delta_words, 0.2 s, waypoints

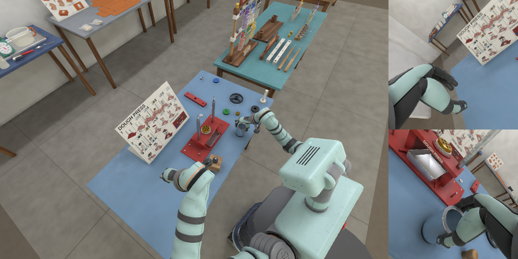R 249 950 633, 0 100 0, -82 -1 58, 50, tips 13 8 105, 18 70 105, 3 70 105. L -97 636 203, 0 100 0, 91 0 -42, 33, tips 12 -17 104, 17 -62 105, 4 -62 105. Base. Camera 1019, -4 83 55, 100 5 0

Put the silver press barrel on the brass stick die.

R right 0 close 16t505547483i499468491m501482496 L right 0 tipaway 0 open 1t500500500i500500500m500499500 B500500500
